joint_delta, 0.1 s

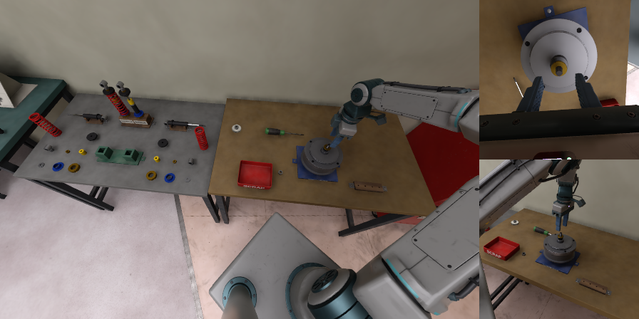R joints 12 49 55 97 -46 59 -59, 541 230 197, -1 1 -100, -87 -48 0, 46. Torso joints 595. Base. Head 44 60. Camera -28 196 790, 36 34 -87, 69 -72 0

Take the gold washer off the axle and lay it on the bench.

R503499500504500498500500 B501500505
